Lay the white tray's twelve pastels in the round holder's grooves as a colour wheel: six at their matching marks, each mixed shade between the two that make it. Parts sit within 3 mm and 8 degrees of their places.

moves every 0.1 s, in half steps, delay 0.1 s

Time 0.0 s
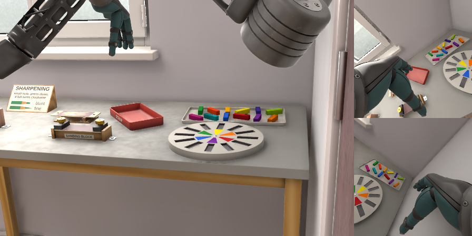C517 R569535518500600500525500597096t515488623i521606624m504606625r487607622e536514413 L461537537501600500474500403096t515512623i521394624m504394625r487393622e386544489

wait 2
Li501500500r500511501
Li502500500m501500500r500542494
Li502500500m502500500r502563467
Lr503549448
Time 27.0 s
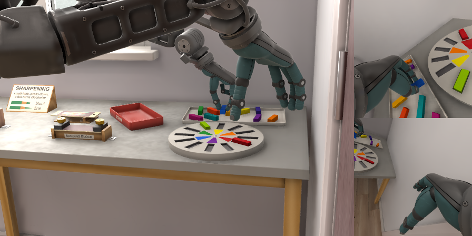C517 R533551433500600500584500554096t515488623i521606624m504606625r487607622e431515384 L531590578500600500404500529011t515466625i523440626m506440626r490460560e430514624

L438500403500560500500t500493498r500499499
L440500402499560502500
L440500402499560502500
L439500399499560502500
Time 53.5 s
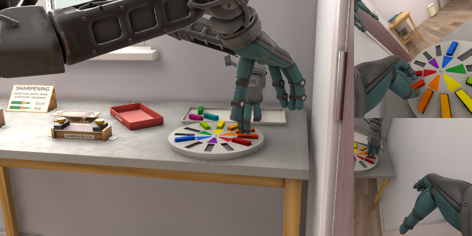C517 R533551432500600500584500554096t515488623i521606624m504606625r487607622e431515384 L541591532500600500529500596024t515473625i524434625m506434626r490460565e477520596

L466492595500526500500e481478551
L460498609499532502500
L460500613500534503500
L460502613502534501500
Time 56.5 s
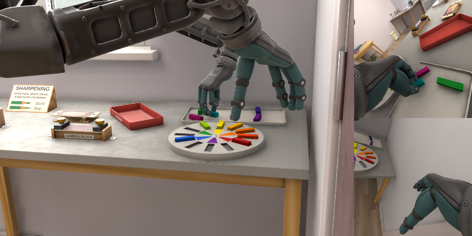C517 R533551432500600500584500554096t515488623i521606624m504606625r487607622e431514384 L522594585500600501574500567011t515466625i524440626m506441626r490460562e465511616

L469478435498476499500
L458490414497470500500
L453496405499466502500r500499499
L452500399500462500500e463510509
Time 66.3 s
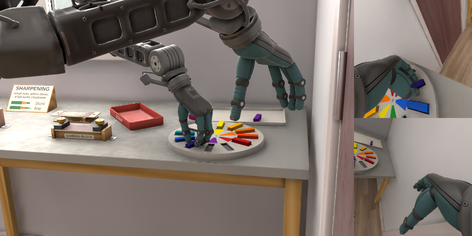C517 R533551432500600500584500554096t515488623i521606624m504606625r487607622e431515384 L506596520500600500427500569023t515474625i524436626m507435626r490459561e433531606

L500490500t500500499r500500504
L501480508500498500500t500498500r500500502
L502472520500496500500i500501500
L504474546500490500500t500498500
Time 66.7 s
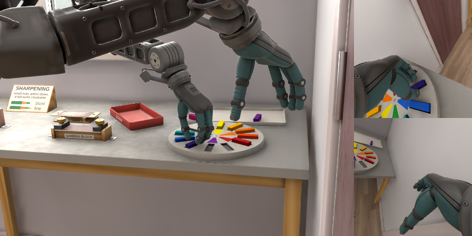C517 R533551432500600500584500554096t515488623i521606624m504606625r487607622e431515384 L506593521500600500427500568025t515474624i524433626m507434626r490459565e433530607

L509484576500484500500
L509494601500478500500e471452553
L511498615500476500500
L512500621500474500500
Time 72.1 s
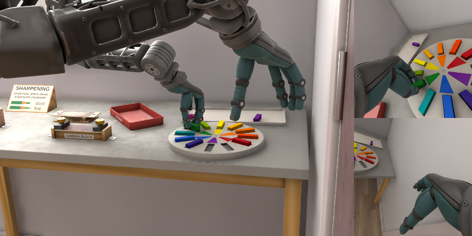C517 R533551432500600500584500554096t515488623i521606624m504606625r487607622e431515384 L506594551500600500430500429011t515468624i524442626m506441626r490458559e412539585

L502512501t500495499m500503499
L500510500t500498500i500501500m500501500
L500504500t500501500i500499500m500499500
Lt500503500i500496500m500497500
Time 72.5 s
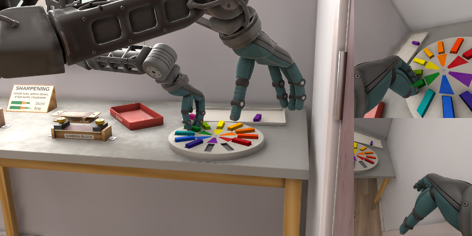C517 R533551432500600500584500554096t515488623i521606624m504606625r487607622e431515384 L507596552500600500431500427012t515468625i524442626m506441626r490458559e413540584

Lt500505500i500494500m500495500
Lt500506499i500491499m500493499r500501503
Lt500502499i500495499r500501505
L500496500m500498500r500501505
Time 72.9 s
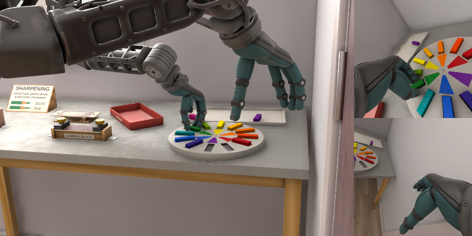C517 R533551432500600500584500554096t515488623i521606624m504606625r487607622e431515384 L507596551500600500431500427024t515474624i524434625m506435625r490459561e412540584

L499490502t500499500r500500504
L501480508
L502472520
L505474545502504501500
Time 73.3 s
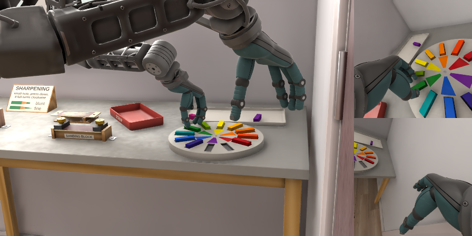C517 R533551432500600500584500554096t515488623i521606624m504606625r487607622e431515384 L507593553500600500431500427025t515473624i524433625m506434626r490459566e412540585

L507484572502506501500
L509496599500508500500e489464573
L509504611500508500500e488456580
L510512607500508500500e490456571
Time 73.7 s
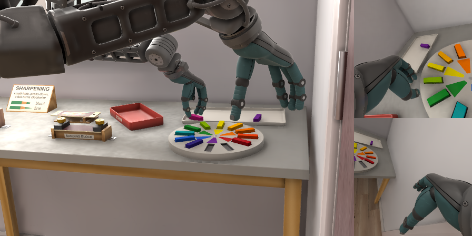C517 R533551432500600500584500554096t515488623i521606624m504606625r487607622e431515384 L508590568500600500428500431025t515473624i524433625m506434626r490459566e411535594

L508518590500506500500
L506516561500504500500
L503510532
hold
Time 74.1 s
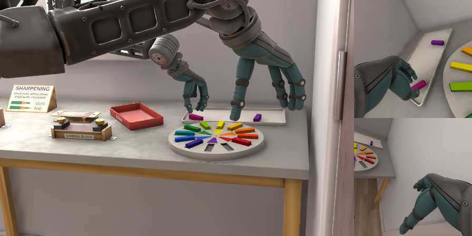C517 R533551433500600500584500554096t515488623i521606624m504606625r487607622e431515384 L510593585499600500425500434025t515473624i524433625m506434626r490459566e409528606

hold
hold
L503506500
L504512498t500496500i499504500m500506499
L504518498498502499500
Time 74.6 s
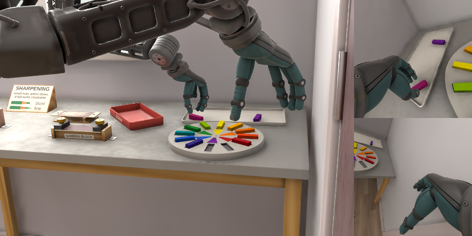C517 R533551432500600500584500554096t515488623i521606624m504606625r487607622e431515384 L510594586499600500425500434025t515473624i524433625m506434626r490459566e409527606

L500522500t500496500i500504500m500506499
L499518502t500497500i500504500m500505500
L500512500t500497500i500504500
Lt500501500i500504500m500499500
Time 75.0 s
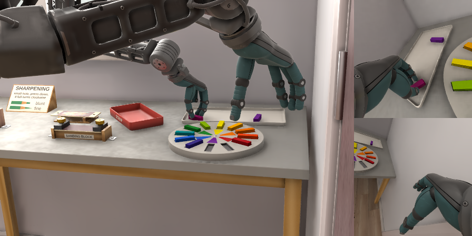C517 R533551433500600500584500554096t515488623i521606624m504606625r487607622e431515384 L510598586500600500425500434014t515469624i524438625m506441625r490459566e409528605

Li500504500
Lt500498500i500499500m500501500
Lt501493498i500501499m500504499r500500499
L500494500t501492498r500500497
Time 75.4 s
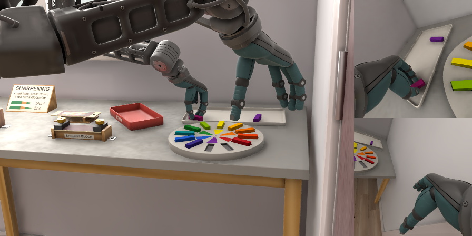C517 R533551432500600500584500554096t515488623i521606624m504606625r487607622e431515384 L511598585500600500425500434014t515470624i524441625m506441625r490459566e409528605

L498484499t501494499
L501468493t500495499i499503499r500500497
L505458481502504501500r500500497
L514464450500510500500e516510492
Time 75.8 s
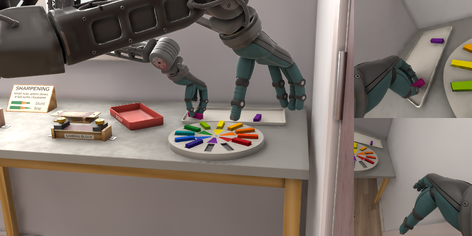C517 R533551432500600500584500554096t515488623i521606624m504606625r487607622e431515384 L510595585500600500425500434012t515468624i524441625m507442625r490459563e409528606

L521478418500514500500r500499498e529524477
L527490391500518500500
L531496377500522500500
L531500369500524500500
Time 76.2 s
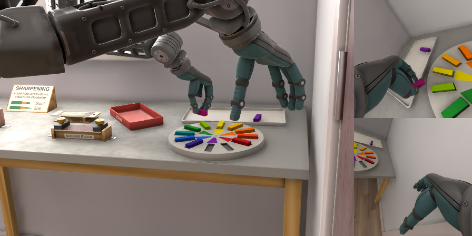C517 R533551433500600500584500554096t515488623i521606624m504606625r487607622e431515384 L514590570500600500419500442012t515468624i524441625m507442625r490458560e414532601

L531500369500524500500e551536438
L531500369500524500500e555532439
L533502371498526499500e555528436
L530504374498524499500e553522432
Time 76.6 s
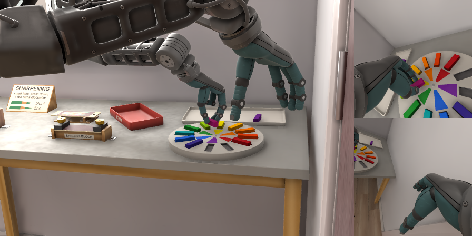C517 R533551432500600500584500554096t515488623i521606624m504606625r487607622e431515384 L520590546500600501411500454012t515468624i524441625m507442625r490458560e425540588

L527506381500522500500e551516435
L523512406500518500500
L516516434497512500500
L507514468497506500500
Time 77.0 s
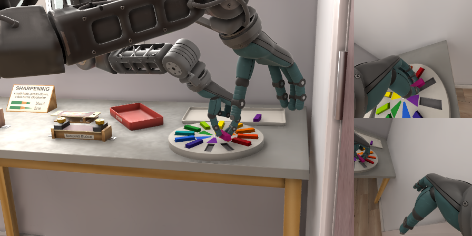C517 R533551432500600500584500554096t515488623i521606624m504606625r487607622e431515384 L527591519500600501404500471012t515468624i524441625m507442625r490458560e435544574

L501510488
hold
hold
hold
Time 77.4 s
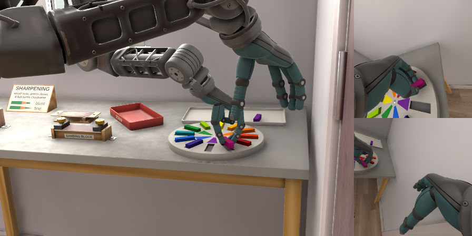C517 R533551432500600500584500554096t515488623i521606624m504606625r487607622e431515384 L528593514500600500403500474012t515468624i524441625m507442625r490458560e437544572

L502502501500506500500
L503506502500510500500
L502510504
L500512503t500496499i500501500r500500499
L500510500t500499500m500501500r500500499
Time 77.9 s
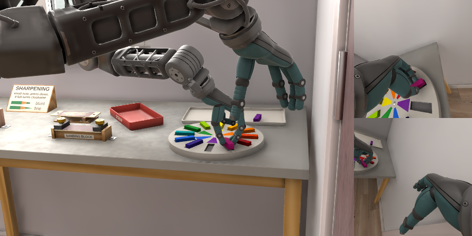C517 R533551433500600500584500554096t515488623i521606624m504606625r487607622e431515384 L528594515500600500402500478012t515468624i524441625m507442625r490458560e437544573

L500506500t500501500i500499500m500499500r500500501
Lt500503500i500497500m500496500r500500501
Lt500504500i500495500m500495500
hold
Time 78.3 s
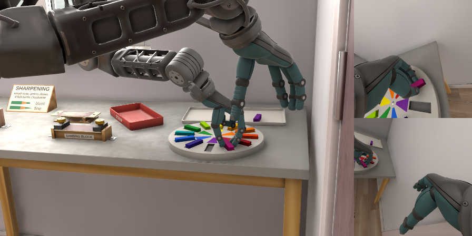C517 R533551432500600500584500554096t515488623i521606624m504606625r487607622e431515384 L528596515500600500402500478014t515469624i524440625m507441625r490458560e437544573

Lt500503500i500498500
L500496500
L500490500t500502500
L505478507501502498500t500499500m500498500r500501502
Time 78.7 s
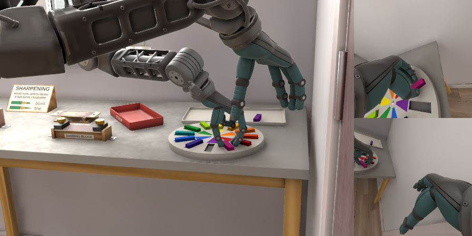C517 R533551432500600500584500554096t515488623i521606624m504606625r487607622e431515384 L528595515500600500402500478022t515473624i524436625m507436625r490458560e437544573

L511472519501506498500t500499500i500499500r500501504
L525476550500514500500r500501504
L537484580499522502500r500500503e518478575
L551492606500530500500i500499500r500500502e524466595
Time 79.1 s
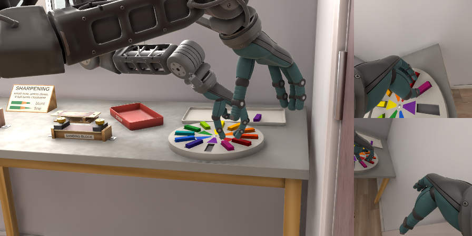C517 R533551432500600500584500554096t515488623i521606624m504606625r487607622e431515384 L530591519500600500402500483022t515472624i524435625m507435625r490459563e437543577

L559496620500534500500e527456602
L563500628500534500500r500500501e526450599
L563500628500534500500
L561502627499536502500
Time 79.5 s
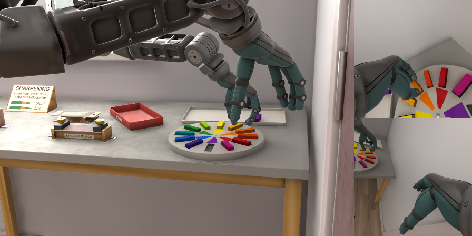C517 R533551432500600500584500554096t515488623i521606624m504606625r487607622e431515384 L540590539500600500400500503023t515472624i524434625m507435625r490459565e443535598

L561504624499534502500
L554512613498530499500
L544518596498526499500
L529516563500518500500
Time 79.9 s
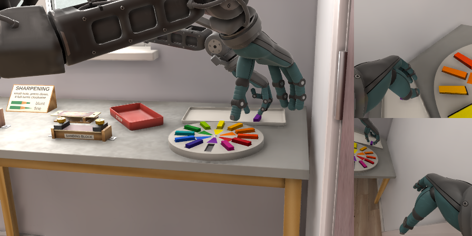C517 R533551433500600500584500554096t515488623i521606624m504606625r487607622e431515384 L554591568500600501405500530023t515472624i524434625m507435625r490459566e450523612

L517508534500510500500
hold
L499502502
hold
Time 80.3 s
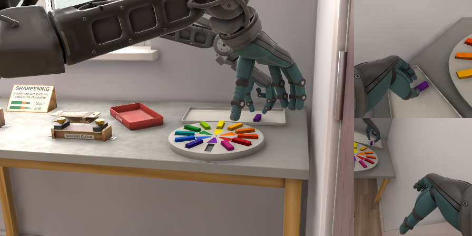C517 R533551432500600500584500554096t515488623i521606624m504606625r487607622e431515384 L558593577500600500408500538023t515472624i524434625m507435625r490459566e454520614

hold
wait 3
L500500497
hold
hold
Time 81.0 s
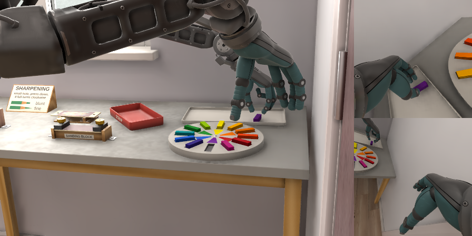C517 R533551432500600500584500554096t515488623i521606624m504606625r487607622e431515384 L558593577500600500408500538023t515472624i524434625m507435625r490459566e454520614

hold
L497506500
L496512499
L496520499
L498522499t500495500i500504500m499505500
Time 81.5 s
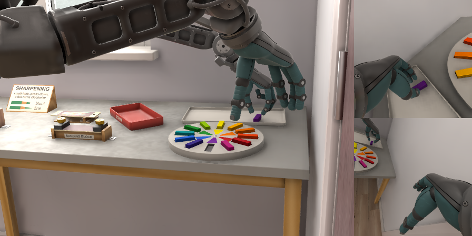C517 R533551432500600500584500554096t515488623i521606624m504606625r487607622e431515384 L558595577500600500408500538023t515472624i524434625m507435625r490459566e453520614

L500518500
L500512500i500504500m500505500
Lt500496500i500504500m500505500
Lt500496500i500504500m500505500
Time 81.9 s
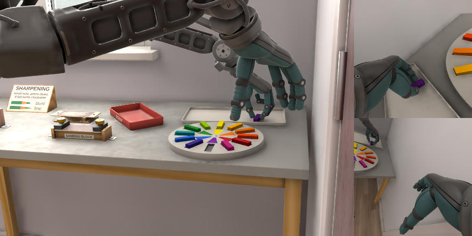C517 R533551432500600500584500554096t515488623i521606624m504606625r487607622e431515384 L557598577500600500408500538014t515468624i524438625m506439625r490459566e454521612

Lt500501500i500505500m500500499
Lt500497499i500501500m500502499
Lt500493498i499501499m500503498r500500498
L500500500r500500497
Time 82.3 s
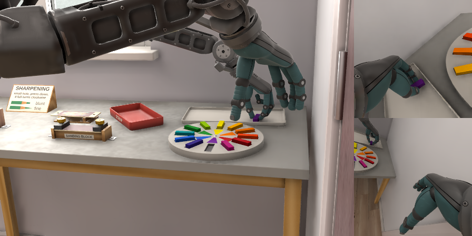C517 R533551432500600500584500554096t515488623i521606624m504606625r487607622e431515384 L557598577500600500408500538013t515469625i524441626m506441625r490459566e454521612

L500494500t501493498i499502499m500504499
L500486497r500500497
L498470493r500500497
L491458483
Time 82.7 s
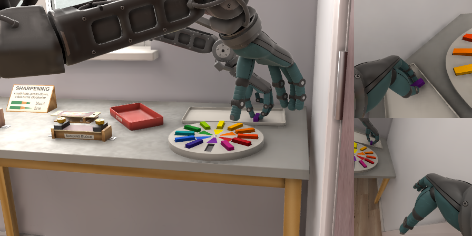C517 R533551432500600500584500554096t515488623i521606624m504606625r487607622e431515384 L557597576500600500408500538011t516467624i523440625m507441626r490459562e454521613

L472464458500498500500r500499498
L451478429500496500500
L435492401499494502500
L428498390500494500500
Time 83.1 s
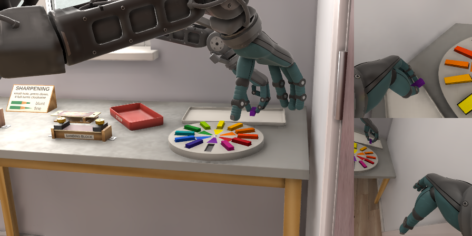C517 R533551433500600500584500554096t515488623i521606624m504606625r487607622e431515384 L552590568500600500407500537011t516467624i523440625m507441626r490459559e449521614

L425500385500494500500
L423500384500494500500
L426500384500494500500e469540453
L425502385500494500500t499494498i500503499e471538447
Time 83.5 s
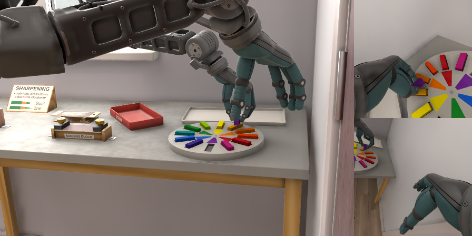C517 R533551432500600500584500554096t515488623i521606624m504606625r487607622e431515384 L536590545500600500405500532011t516467624i523440625m507441626r490458559e441529607

L427504389500494500500e470538441
L430506395499494502500
L444512416
L462516442500496500500
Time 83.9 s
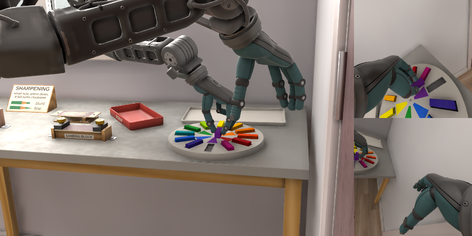C517 R533551432500600500584500554096t515488623i521606624m504606625r487607622e431515384 L521591522500600500404500528011t515467624i524440625m507441626r490458559e434537595

L479516471
L491510488
hold
hold
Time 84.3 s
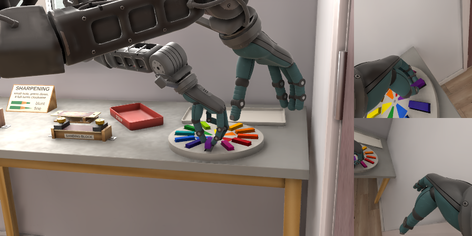C517 R533551432500600500584500554096t515488623i521606624m504606625r487607622e431515384 L516593514500600500403500526011t515467624i524440625m507441626r490458559e431540589

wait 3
L502500501
hold
L502500501
hold
hold
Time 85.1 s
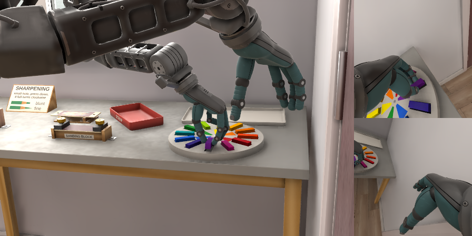C517 R533551432500600500584500554096t515488623i521606624m504606625r487607622e431515384 L516593514500600500403500526011t515467624i524440625m507441626r490458559e431540589

L502502501500504500500
L503504502500508500500
L503508502
L500512500500504500500t500496500i500501500
L498510499t500499500m500501500
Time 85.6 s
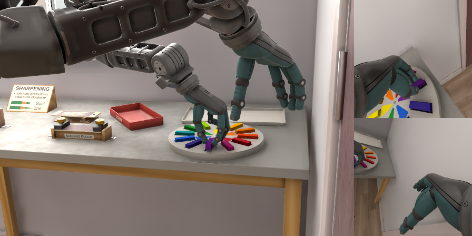C517 R533551433500600500584500554096t515488623i521606624m504606625r487607622e431515384 L517594515500600500404500529011t515467624i524440625m507441626r490458559e432539590

Lt500501500i500499500m500498500
Lt500503499i500496500m500496500
L500502500t500504499i500494500m500494500
Lt500505500m500493500r500501503
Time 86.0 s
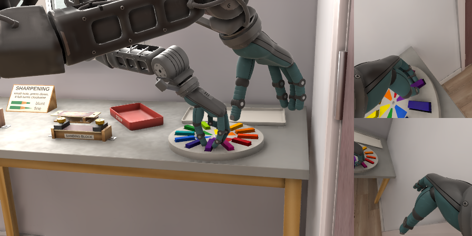C517 R533551432500600500584500554096t515488623i521606624m504606625r487607622e431515384 L517595515500600500405500530015t515469624i524439625m507440626r490458559e432539590

Lt500502500i500497500r500501505
L500490500r500501505
L499478502
L499456507500498500500r500500502
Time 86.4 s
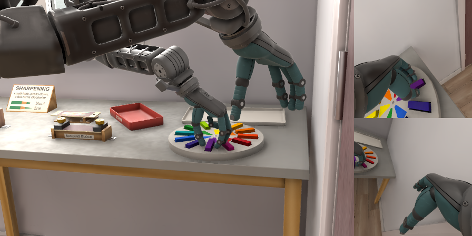C517 R533551432500600500584500554096t515488623i521606624m504606625r487607622e431515384 L517595514500600500405500530024t515473624i524434625m507433626r490460564e432539590

L496438518500494500500t500507500i500493500m500494499
L489426540500488500500t500518500i500482500m500483499
L479424565500482500500m500484500e475476549
L471424589502478501500t500511500
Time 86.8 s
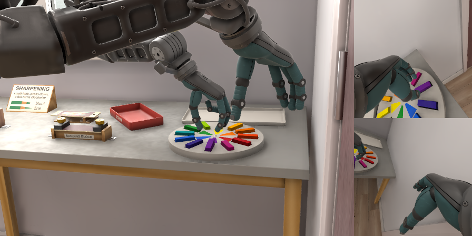C517 R533551432500600500584500554096t515488623i521606624m504606625r487607622e431515384 L516583518500600500403500526039t515480624i524426625m507426625r490460566e431538594

L468424602502474501500
L466430605500472500500
L467438604500472500500
L472460595502476501500
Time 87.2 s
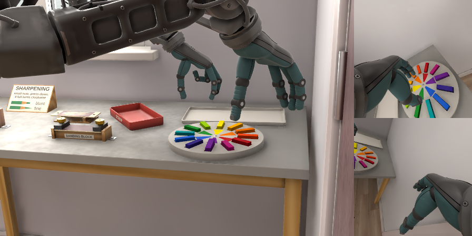C517 R533551432500600500584500554096t515488623i521606624m504606625r487607622e431515384 L509568538500600500400500508060t515491624i524416625m507416625r490460566e422530607

L476480580502480501500
L482496552500486500500
L491500528500492500500
hold
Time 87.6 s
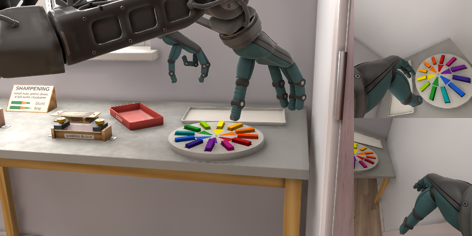C517 R533551433500600500584500554096t515488623i521606624m504606625r487607622e431515384 L504562555500600500400500494060t515491624i524416625m507416625r490460566e413519617

hold
L500500500
hold
L500500500t500492500i500506500m500506500
L502504494t500486500i500512500m500512500
